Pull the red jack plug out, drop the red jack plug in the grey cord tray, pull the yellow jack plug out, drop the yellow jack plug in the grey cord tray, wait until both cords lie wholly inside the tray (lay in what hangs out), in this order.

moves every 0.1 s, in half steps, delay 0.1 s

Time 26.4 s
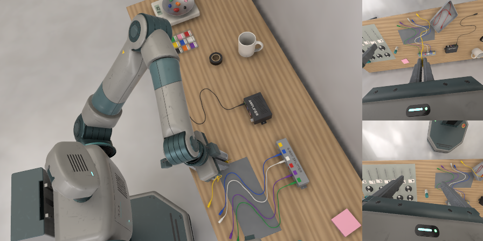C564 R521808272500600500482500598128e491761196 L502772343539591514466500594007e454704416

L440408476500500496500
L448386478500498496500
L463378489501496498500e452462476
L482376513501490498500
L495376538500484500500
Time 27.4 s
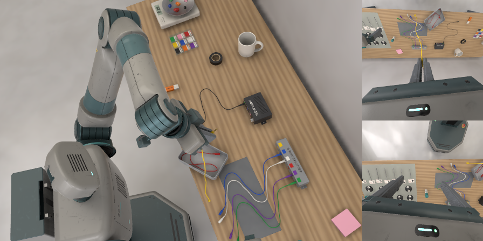C564 R521807272500600500482500598128e491761196 L495729354536590523446500584007e437692412

L512468603501460498500
L512484607501462498500e488506534
L512494607501462498500e488508534
L508506601500464500500e492510535
L507520591500466500500
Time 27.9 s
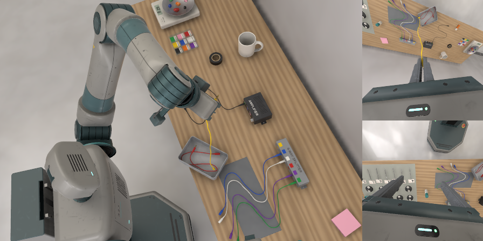C564 R521807272500600500482500598128e491761196 L498726374529590532425500566007e434693419

L507540579500470500500
L507558570502476501500
L507576561502484501500
L504590555e507532557
L485602544497496501500e498534565
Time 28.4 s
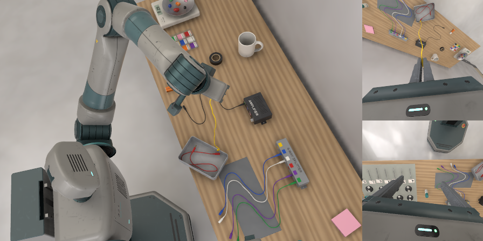C564 R521807272500600500482500598128e491761196 L500738388523590537416499554007e435698429

L460608539e485536572
L422610546492500502500e466544591
L394612556490500506500e450552607
L386614561486500508500e443560610
L395616558485500510500e450566603
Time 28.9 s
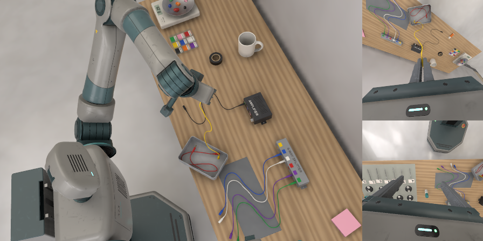C564 R521807272500600500482500598128e491761195 L486761398522592533416501554007e427707448

L418616546485500510500e465568588
L438616534487500511500e483568573
L465616517487498511500e504564559
L490614506487500511500e523558540
L527614488486500508500e554550518
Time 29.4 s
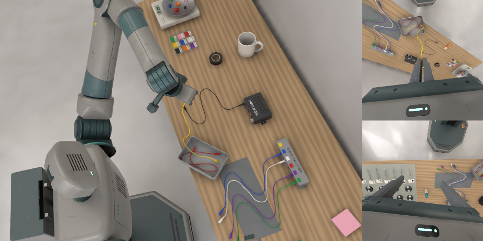C564 R521807272500600500482500598128e491761196 L475785405515596524415500553007e424720463

L564614471486500508500e583546498
L599614457487500507500e611544477
L620614448487500507500e625548464
L620616448485500506500e623554460
L607616452485500506500
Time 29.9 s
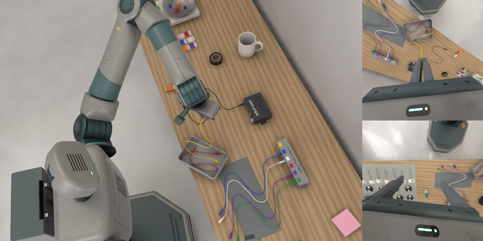C564 R521807272500600500482500598128e491761196 L494809397508598516415498553007e445729458

L572614465486500504500
L534614475486502504500
L492612477486502504500e538566510
L462612474485500506500e527564513
L445612472487500507500e524564515
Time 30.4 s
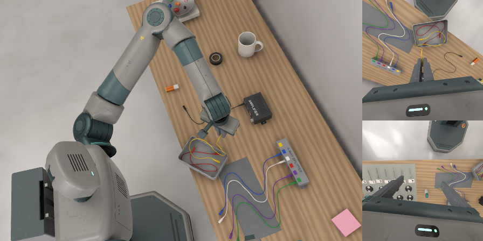C564 R521807272500600500482500598128e490761195 L501833391504600506415500553007e457742457

L438612475487500507500e520568518
L438614484490500506500e517568519
L438612493e515570518
L437610502e514570517
L438604509e509568516
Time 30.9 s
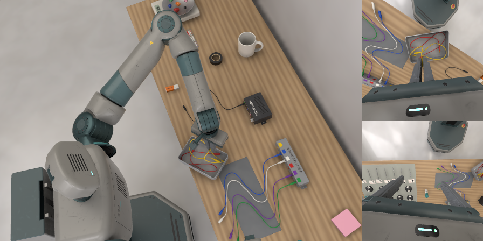C564 R521807272500600500482500598128e490761195 L488857388500600500415500553007e461756461

L443592512e505562516
L451578514e500556516
L462560511e500544512
L471544511
L483524506
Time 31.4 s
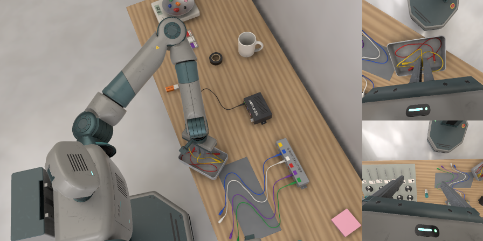C564 R521807272500600500482500598128e491761196 L479873390500600500415500553007e461767463

hold
L496502500
hold
hold
hold
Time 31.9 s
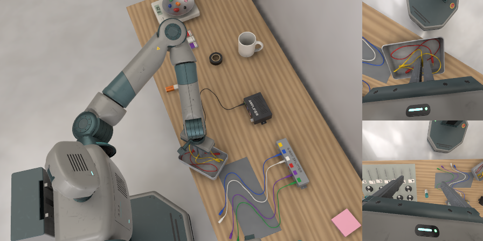C564 R521807272500600500482500598128e491761196 L478874391500600500415500553007e461768464

hold
hold
hold
L500498500
hold
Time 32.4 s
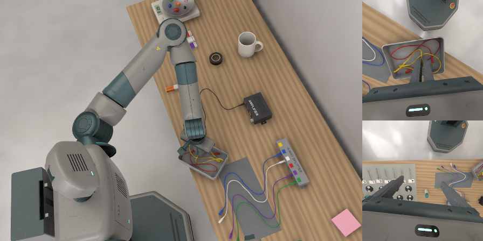C564 R521807272500600500482500598128e491761196 L478874391500600500415500553007e461768464

hold
hold
L497500501500500500516
hold
hold
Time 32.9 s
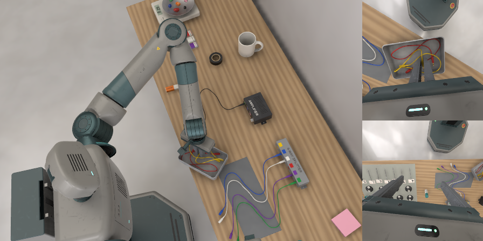C564 R521807272500600500482500598128e491761196 L478874391500600500415500553023e461768464

hold
L498490499
L498476499
L498454499
L497428501
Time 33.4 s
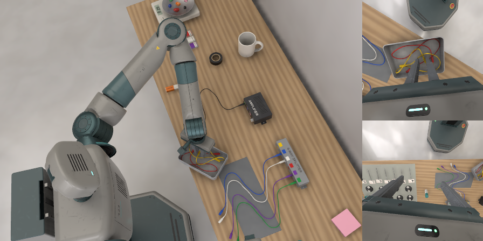C564 R521807272500600500482500598128e491761196 L479871390500600500415500553023e460766464

L497406501500500500522e471438507
L497390501e465426506
L497384501500500500535e461424504
L498386499e461432504
L498402499500500500511e465442501
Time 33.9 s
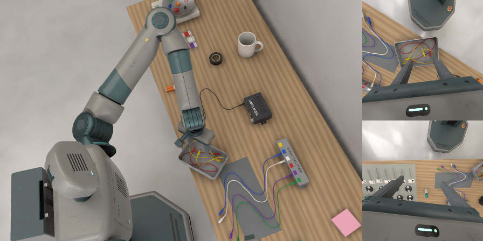C564 R521807272500600500482500598128e491761196 L478850391500600500415500553070e453752465

L497424501e472456501
L497448501
L497472501
hold
hold
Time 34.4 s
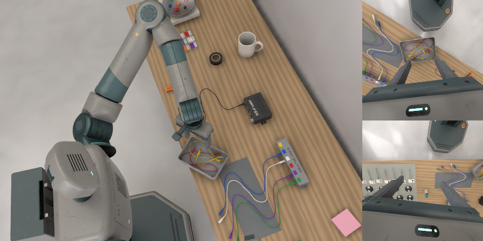C564 R521807272500600500482500598128e491761196 L478840391500600500415500553081e449746466

hold
L508514498500500500460
L520532497500500500460
L538560494500500500460
L552582492500500500460e556546478
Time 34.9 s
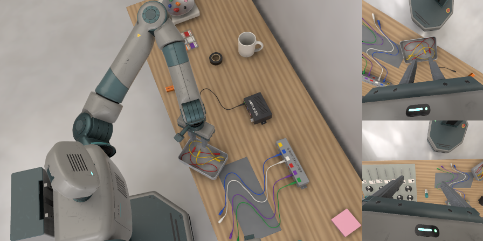C564 R521807272500600500482500598128e491761196 L481844390500600500415500553019e452749464

L559596492
L558602491
L542596494
L526588494
L512574495e530546487
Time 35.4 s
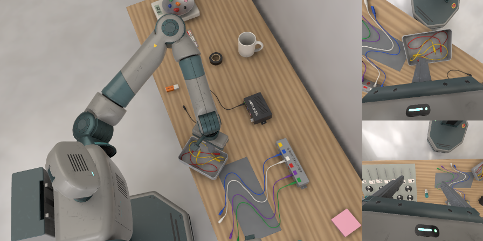C564 R521807272500600500482500598128e491761196 L492864388499600500415499553000e463761460

L502562492
L496542482
L493524471
L492514466
L492508461
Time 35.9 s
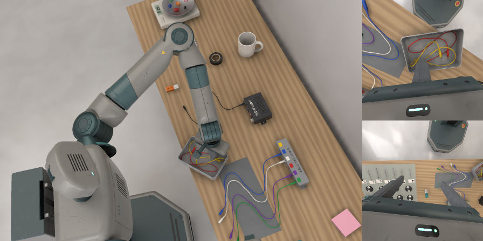C564 R521807272500600500482500598128e490761196 L492873384500600500415500553000e469766456

L492506461
L491506463
L490504465
L489502466
L489492471
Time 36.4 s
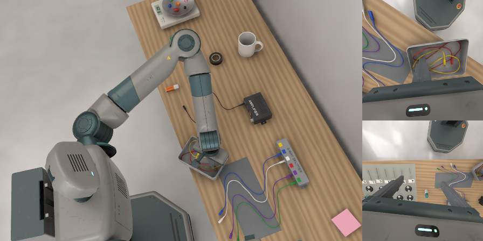C564 R521807272500600500482500598128e491761196 L491874377500600500415500553000e474768450

L489478478500500500510e510482485
L492452486498500499507e498464492
L494428494498500499523e485450503
L495402504e469436515
L493384512500500500540e458426518
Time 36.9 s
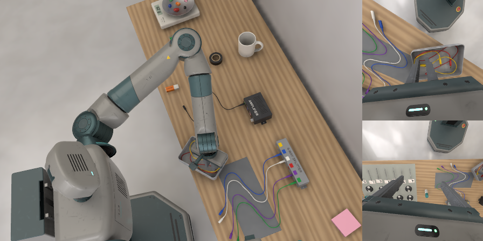C564 R521807272500600500482500598128e491761195 L489864374500600500415501553033e473760449

L491374516500500500533e449420522
L490376517499500502521e447426521
L491394516
L492420514
L495452509
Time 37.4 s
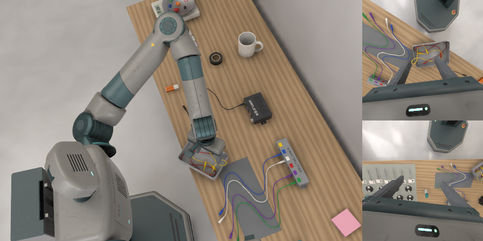C564 R521807272500600500482500598128e491761196 L488841377500600499415501553080e463746454

L497478505502500501500
hold
hold
hold
hold
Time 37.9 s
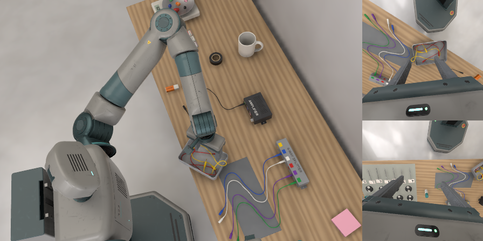C564 R521807272500600500482500598128e491761196 L488839377500600500415500553080e462744454

hold
hold
L501502498500506500496
L505508498500514500485
L513516498500524500500
